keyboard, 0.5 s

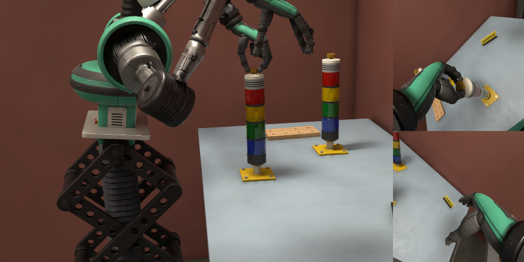R 186 154 1209, 0 100 1, 99 0 14, 96, tips 15 -12 123, 21 106 124, 4 106 125, -13 107 122, -28 104 102. L 155 244 1529, -1 100 0, -98 -1 19, 21, tips 15 -29 124, 24 -65 125, 7 -65 125, -10 -41 61, -21 -40 55. Base. Camera 580, -1 27 96, 100 6 0

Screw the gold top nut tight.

L> d1 w1 e55 l1 x15 middle -1 -1 0 ring 0 -2 -5 little 0 -1 -2
